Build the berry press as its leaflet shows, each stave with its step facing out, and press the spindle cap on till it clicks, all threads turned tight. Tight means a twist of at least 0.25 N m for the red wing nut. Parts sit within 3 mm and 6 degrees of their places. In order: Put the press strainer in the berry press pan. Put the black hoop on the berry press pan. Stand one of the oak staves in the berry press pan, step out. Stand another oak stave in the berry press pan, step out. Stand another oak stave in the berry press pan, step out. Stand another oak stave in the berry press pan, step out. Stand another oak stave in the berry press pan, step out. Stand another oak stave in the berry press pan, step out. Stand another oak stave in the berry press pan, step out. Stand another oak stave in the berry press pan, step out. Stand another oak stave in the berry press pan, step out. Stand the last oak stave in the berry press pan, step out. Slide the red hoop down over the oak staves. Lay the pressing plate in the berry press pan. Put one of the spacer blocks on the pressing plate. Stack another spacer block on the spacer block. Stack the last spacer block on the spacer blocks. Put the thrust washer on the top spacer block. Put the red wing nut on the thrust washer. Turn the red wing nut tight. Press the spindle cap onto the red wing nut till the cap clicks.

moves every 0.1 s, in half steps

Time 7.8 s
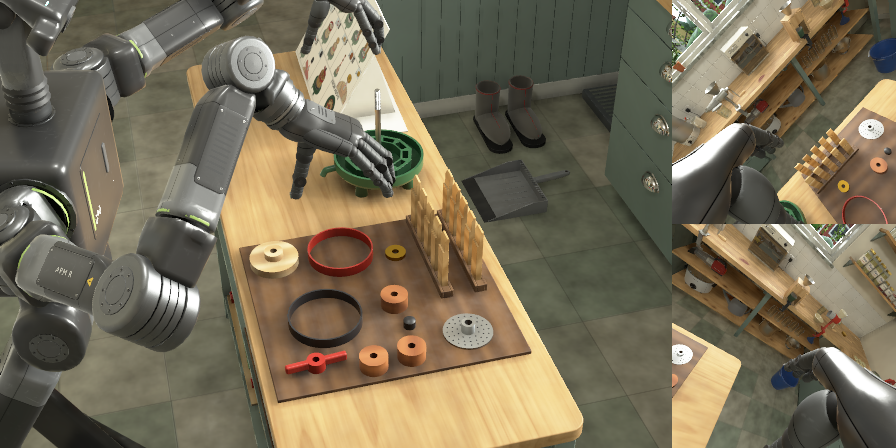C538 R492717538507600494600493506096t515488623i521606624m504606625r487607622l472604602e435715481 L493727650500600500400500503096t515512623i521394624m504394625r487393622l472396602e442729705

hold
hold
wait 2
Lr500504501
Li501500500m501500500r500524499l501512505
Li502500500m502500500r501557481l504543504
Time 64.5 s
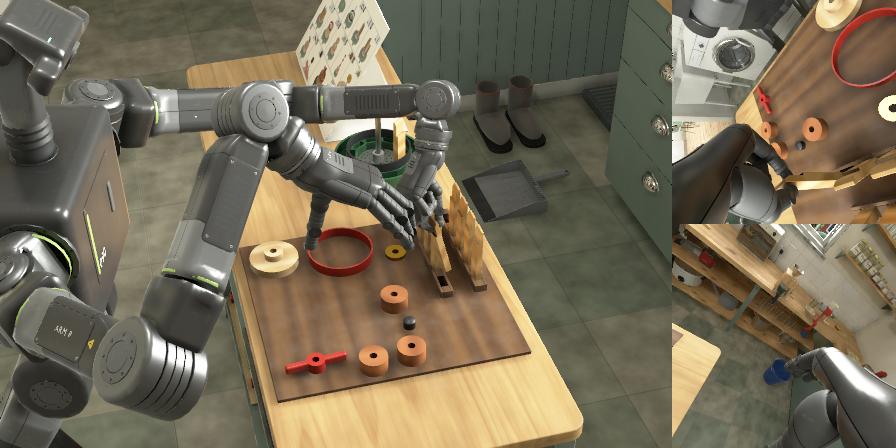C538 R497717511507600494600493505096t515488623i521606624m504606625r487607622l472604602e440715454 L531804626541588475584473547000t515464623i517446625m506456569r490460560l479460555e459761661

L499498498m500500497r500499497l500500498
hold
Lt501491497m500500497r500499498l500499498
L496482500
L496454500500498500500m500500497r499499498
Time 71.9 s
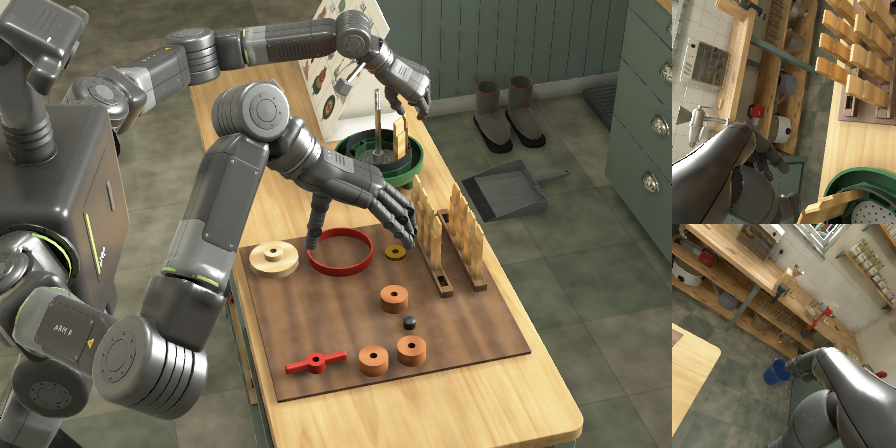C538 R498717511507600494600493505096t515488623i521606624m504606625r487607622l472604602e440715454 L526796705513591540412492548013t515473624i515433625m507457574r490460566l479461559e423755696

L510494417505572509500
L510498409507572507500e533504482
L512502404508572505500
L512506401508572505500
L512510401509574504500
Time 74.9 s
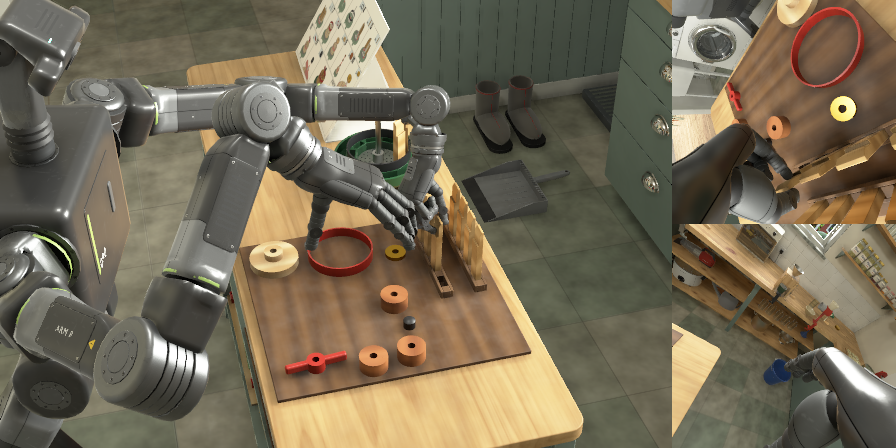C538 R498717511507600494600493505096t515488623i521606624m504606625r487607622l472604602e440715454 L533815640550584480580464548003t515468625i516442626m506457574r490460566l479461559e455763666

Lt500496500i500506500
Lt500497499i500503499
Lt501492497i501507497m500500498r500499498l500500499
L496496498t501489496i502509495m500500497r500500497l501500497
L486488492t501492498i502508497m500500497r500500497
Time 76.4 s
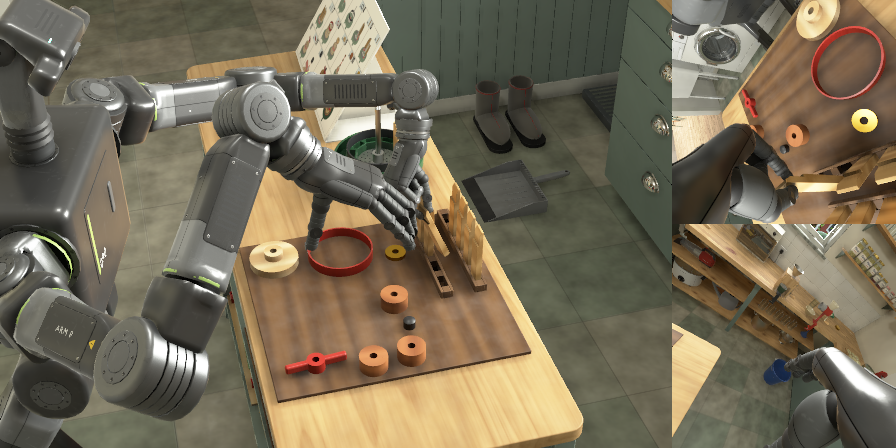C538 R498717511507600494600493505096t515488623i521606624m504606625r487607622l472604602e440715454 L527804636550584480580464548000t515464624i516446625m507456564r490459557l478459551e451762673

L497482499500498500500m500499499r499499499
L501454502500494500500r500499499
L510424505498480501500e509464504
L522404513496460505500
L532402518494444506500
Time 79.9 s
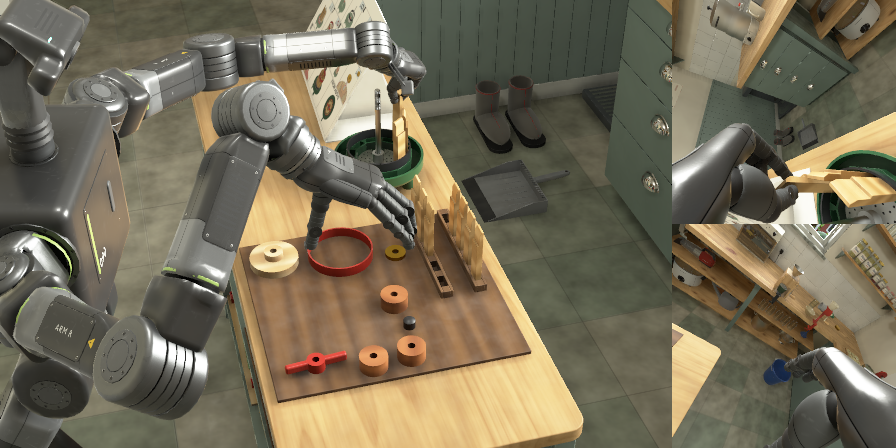C538 R497717511507600494600493505096t515488623i521606624m504606625r487607622l472604602e440715454 L521800727480592533417502445000t515464624i516446625m507455563r490458556l478458551e432755691

hold
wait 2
L501496497
hold
L498496497
hold
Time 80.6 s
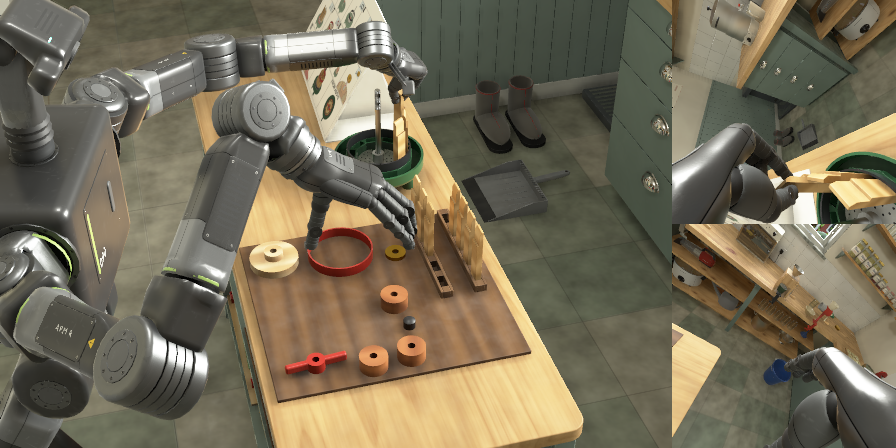C538 R498717511507600494600493505096t515488623i521606624m504606625r487607622l472604602e440715454 L522800727480592533417502445000t515464624i516446625m507455563r490458556l478458551e432755691

hold
hold
L500498500501500497500
L502502503500502496500
L501506502
L498508501
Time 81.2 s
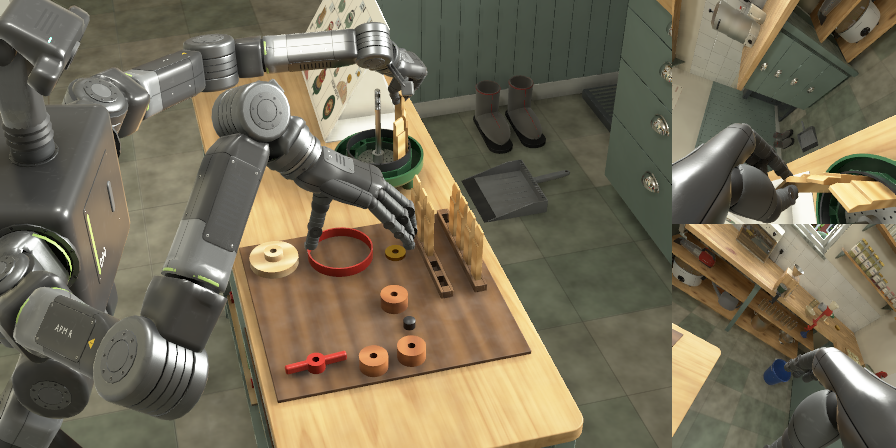C538 R498717511507600494600493505096t515488623i521606624m504606625r487607622l472604602e440715454 L522801728482593533416503445000t515464624i516446625m507455563r490458556l478458551e431756691

L497508499
L497508499
L498508497
L498510497
L496510498
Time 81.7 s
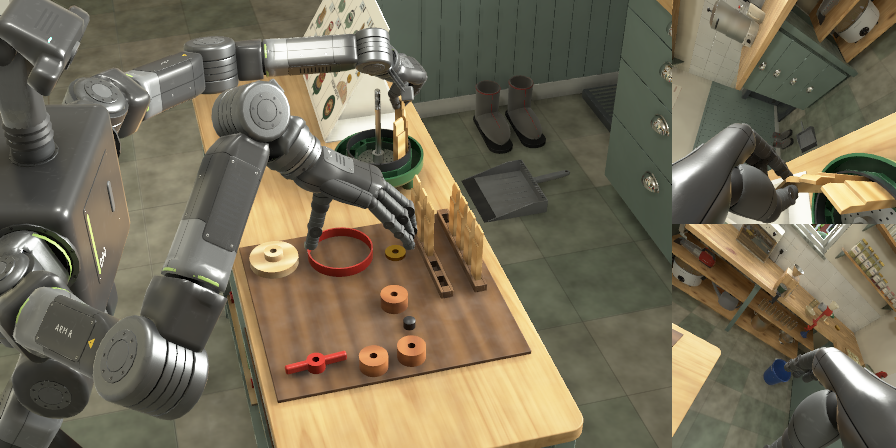C538 R498717511507600494600493505096t515488623i521606624m504606625r487607622l472604602e440715454 L522804728482593533416503445000t515464624i516446625m507455563r490458556l478458551e431757691

L496510498
L499508498
L499506498
hold
L498500497
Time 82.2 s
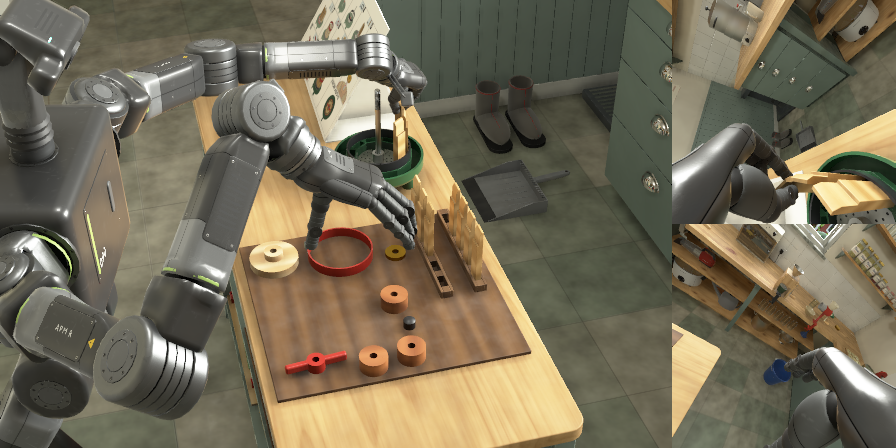C538 R498717511507600494600493505096t515488623i521606624m504606625r487607622l472604602e440715454 L522806728482593533416503445000t515464624i516446625m507455563r490458556l478458551e431758691

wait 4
Lt502493498i501508497r500499500
Lt501498499i501503499r500499500
Lt500501500i500499500r500501500
Lt500501500r500501500
Lt500501500i499498500
Lt500502500i499498500
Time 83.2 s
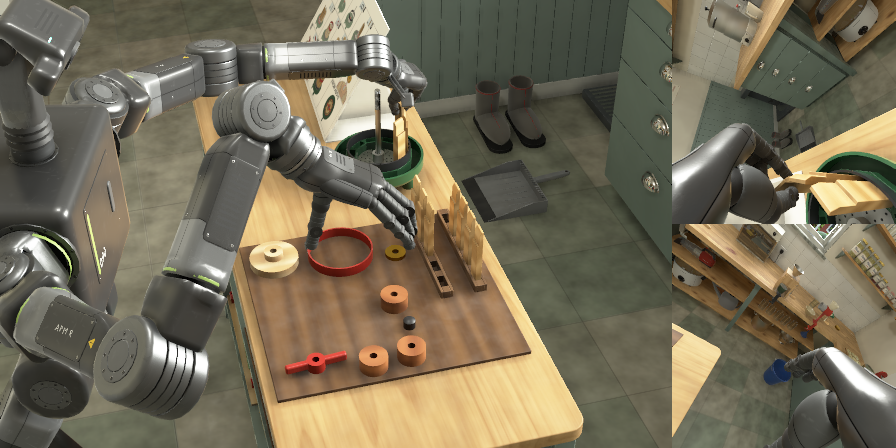C538 R498717511507600494600493505096t515488623i521606624m504606625r487607622l472604602e440715454 L522807728482593533416503445002t515466624i516444625m507455563r490458556l478458551e432758691

Lt500506500i499492500m500500502r500500501l500501501
Lt500507500i499490500m500499504r500502503l500500503
Lt500505500m500502507r500501506l500501504
Lt500502500m500501504
L497492499m500502505r500500503l501503504
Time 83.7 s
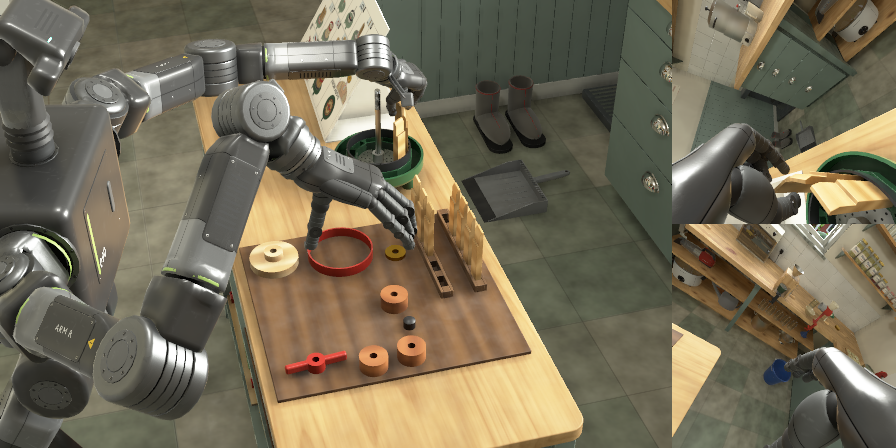C538 R498717511507600494600493505096t515488623i521606624m504606625r487607622l472604602e440715454 L522807728482593533416503445013t515473624i515434625m507456569r490459562l478460555e431758691

L499470494r500500502l501502503
L501448483497502499500m500501503r500500502l501501503
L514444447488508496500m499500502r500500502
L526456412479514492500r500500502
L535470385471518492500m500499501r500500502l500500501
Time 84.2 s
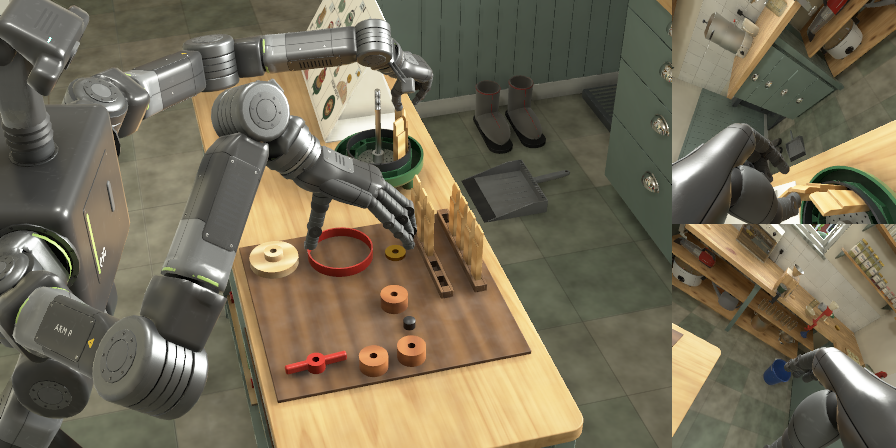C538 R497717511507600494600493505096t515488623i521606624m504606625r487607622l472604602e440715454 L526797715487596525413501451013t515473624i515433625m506457573r490460565l479461559e432756691

L539480376467520492500m500499501e519498489
L543496375461522493500
L545510381458524493500
L544520384456524494500
L543522390455524495500
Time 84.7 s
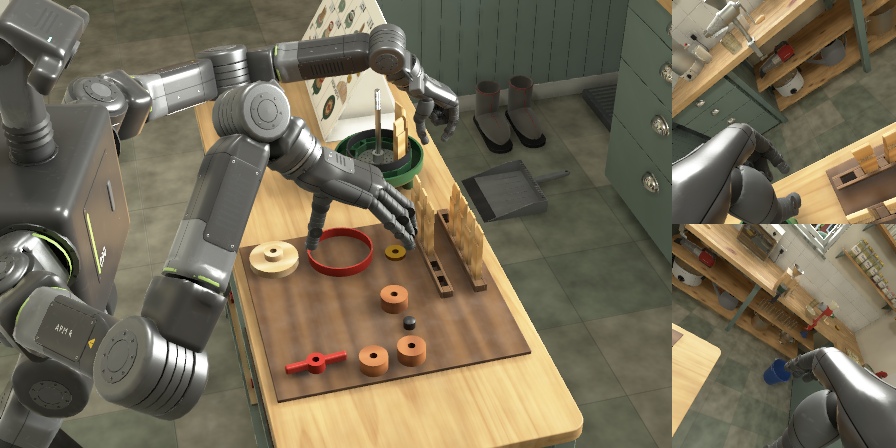C538 R498717511507600494600493505096t515488623i521606624m504606625r487607622l472604602e440715454 L537799684494600492405492470013t515473624i515433625m506457574r490460566l479461560e438758686

L541522395457522498500
L539524406461520501500
L528528431471514499500
L515530460483508499500
L502520485493504500500
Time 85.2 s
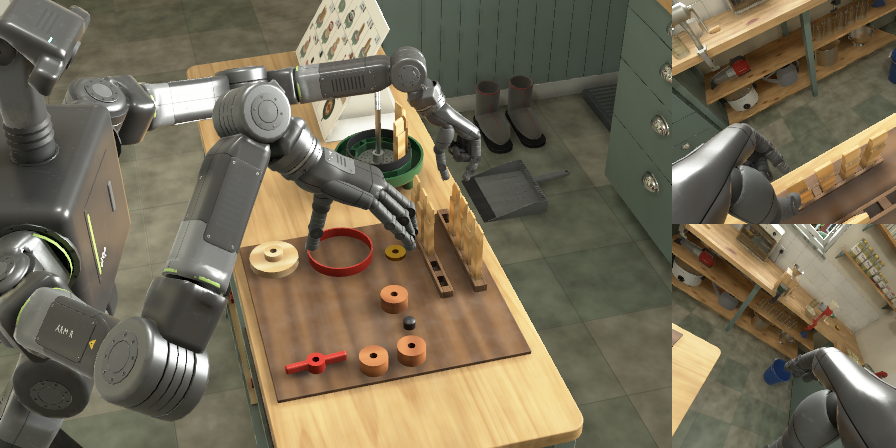C538 R498717511507600494600493505096t515488623i521606624m504606625r487607622l472604602e440715454 L545806665491594468402486486013t515473624i515433625m506457574r490460566l479461560e447763677

L499506494
hold
hold
hold
L499514498t500496500i500505500
L497530499
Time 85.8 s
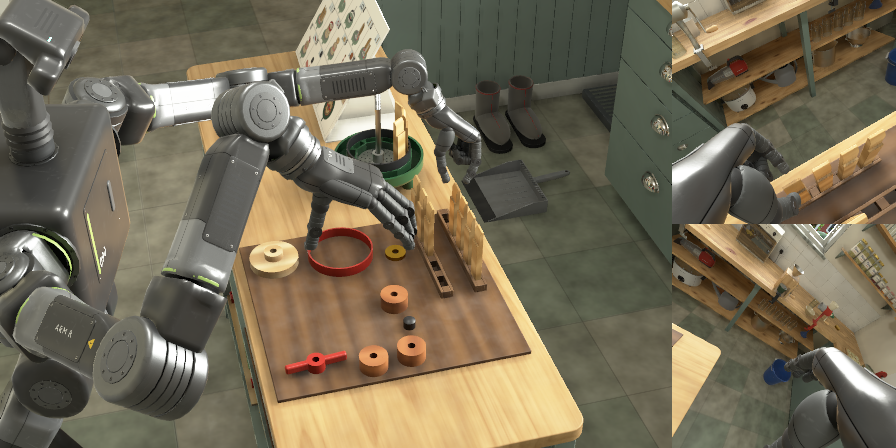C538 R498717511507600494600493505096t515488623i521606624m504606625r487607622l472604602e440715454 L545807665491594468402486486012t515472624i515434626m506457574r490460566l479461560e447764676

L497538499i500505500
L497532499t500497500i500506500
L499520498t500497500
Li501506500
Lt500497501i501506500
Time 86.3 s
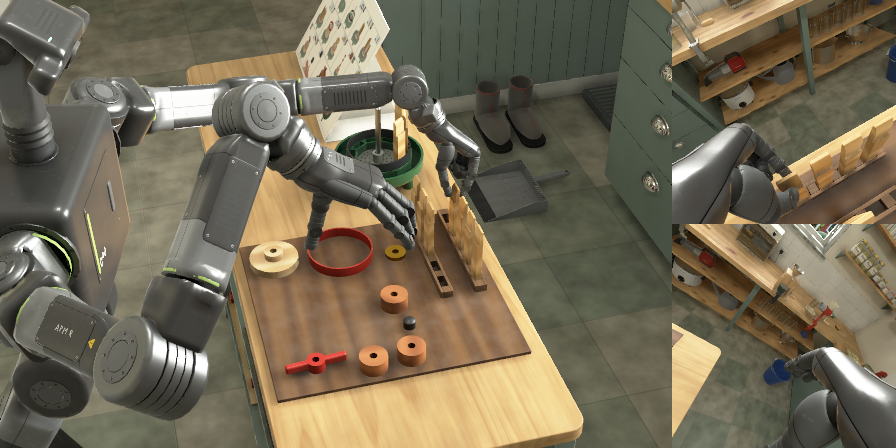C538 R498717511507600494600493505096t515488623i521606624m504606625r487607622l472604602e440715454 L545815665491594468402486487003t515467624i516443626m506456574r490460566l479461560e447767674

Lt500497501i501506500
Lt500498500
L497494499t501495498i501505498r500500499
L507476500t501491496i501509496m500500497r500500497l500499498
L514456501t502487495i502511495l501500497
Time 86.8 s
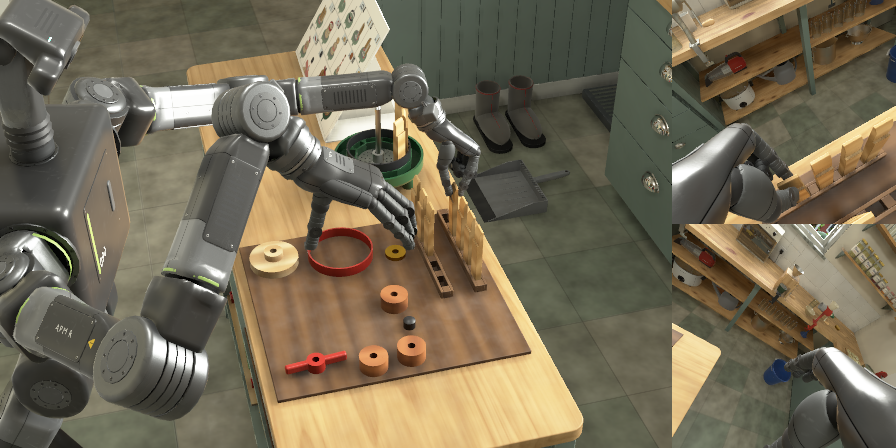C538 R498717511507600494600493505096t515488623i521606624m504606625r487607622l472604602e440715454 L546813666491594468402486486000t515466624i516447626m506456573r490460565l479461559e448766674

L513446499t501488496m500500497r500500497l501500497
L506450499t501489497i502511496m500500497r500500497l501500497
L499466498t501490497m500500497r500500497
L497482499m500500497r500500497l500500498
Lm500500497r500500497l500500498
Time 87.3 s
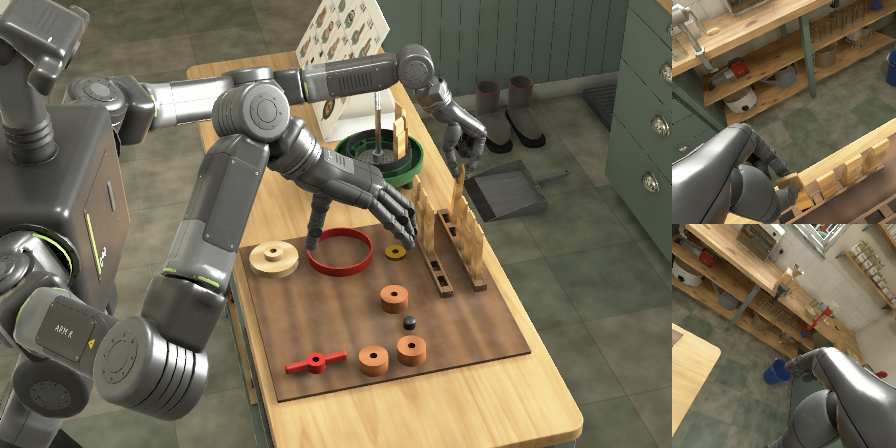C538 R498717511507600494600493505096t515488623i521606624m504606625r487607622l472604602e440715454 L548804666491594468402486486000t515464624i517446626m506456569r490460561l479461555e450762674

hold
Lt502490497m500500497r500499498l500499498
L491492508500492500500e488496514
L478480525499474498500e467496539
L461472547501454497500m500499498r499499499l500499499
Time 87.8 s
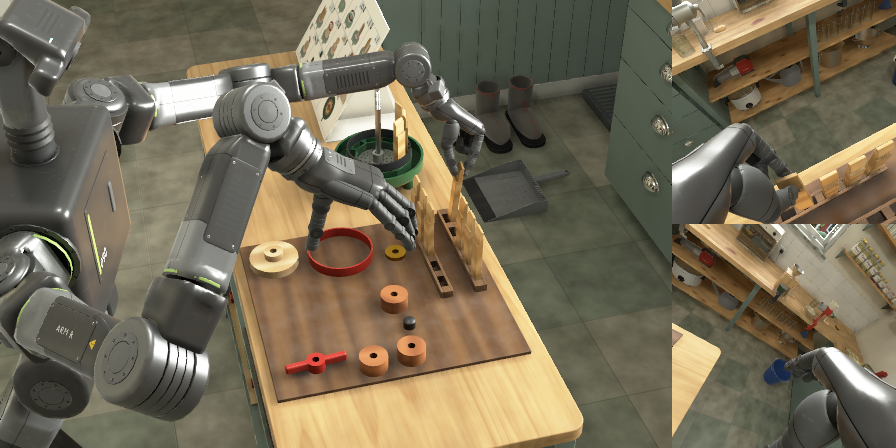C538 R498717511507600494600493505096t515488623i521606624m504606625r487607622l472604602e440715454 L546803668494594467403486479000t515464624i517446626m506456565r491459558l479460552e447762677

L447474563502438496500
L436478572502428496500
L429480576502424496500r500499499l500499499
L421478574502422496500
L415478573503424498500
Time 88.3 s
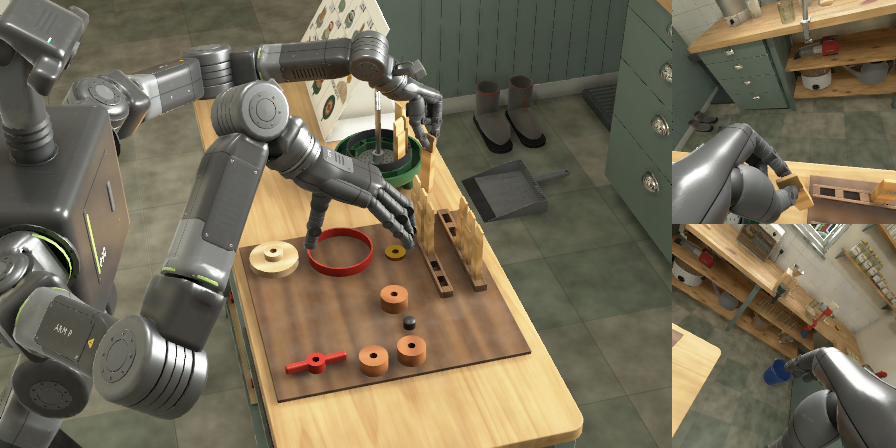C538 R497717511507600494600493505096t515488623i521606624m504606625r487607622l472604602e440715454 L532798686516595472432491428000t515464624i517446626m506455563r490458556l478458551e428760692

L414480571502424499500
L420482568502424499500
L434486564503422501500
L451490558504422502500
L466500549504426502500e529506487
